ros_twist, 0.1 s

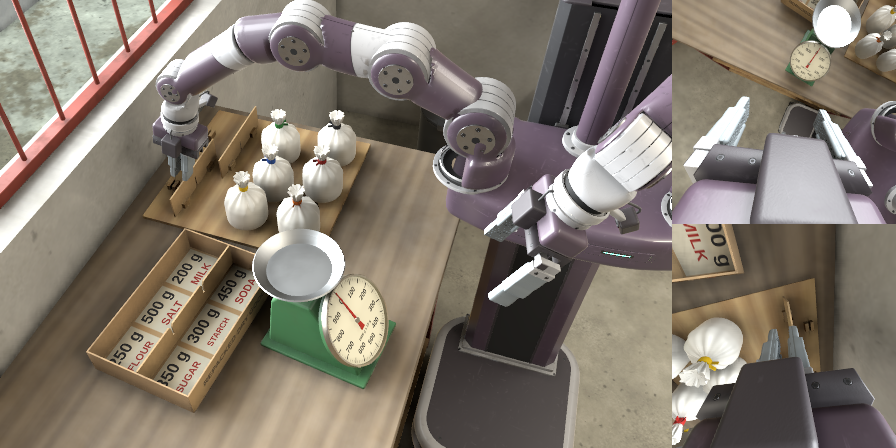R 97 -758 927, 4 -15 -99, -4 -99 15, 15. L 362 -115 1197, 10 -46 -88, -98 -22 0, 94. Base. Camera 921 -148 1862, -63 -21 -75, -31 95 -1

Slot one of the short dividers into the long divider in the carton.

right_twist: {linear: {x: -0.108, y: -0.053, z: -0.063}, angular: {x: -0.03, y: 0.10, z: 0.00}}
right_gripper: {position: 0.015}
left_twist: {linear: {x: -0.005, y: -0.001, z: 0.002}, angular: {x: 0.00, y: 0.00, z: 0.00}}
left_gripper: {position: 0.094}
cmd_vel: {linear: {x: 0.000, y: 0.000}, angular: {z: 0.00}}
